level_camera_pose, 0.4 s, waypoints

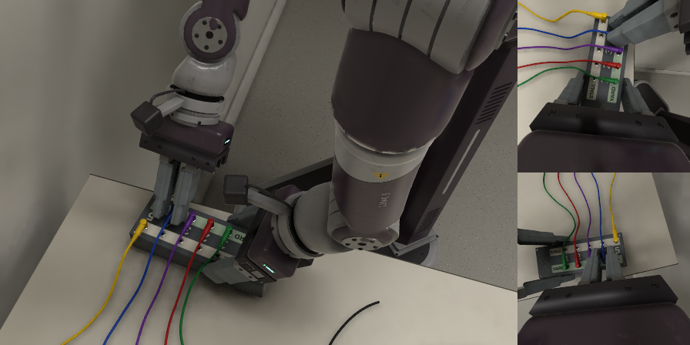R -81 606 376, -22 82 -53, -93 0 38, 14. L -8 627 336, -57 79 23, 37 1 93, 65. Camera 1460, 4 81 58, 100 -5 0
R480651344478582447407500538014 L498657334443579523537501593065

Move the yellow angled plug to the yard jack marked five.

R479650343478582447407500538014 L498659334443580522537500593055
